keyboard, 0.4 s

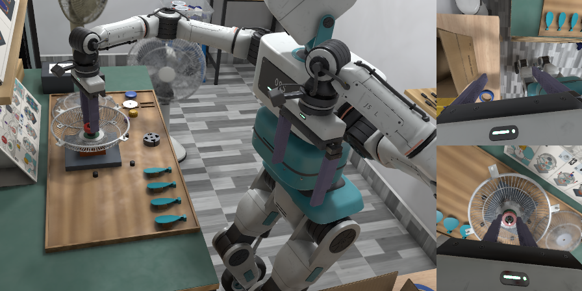R -299 746 1104, 1 100 -1, -59 1 81, 41. L 218 558 696, 0 100 0, -45 0 89, 128. Base. Camera 865, 6 58 81, 99 -10 0

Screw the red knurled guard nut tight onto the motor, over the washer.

R> f10 x10
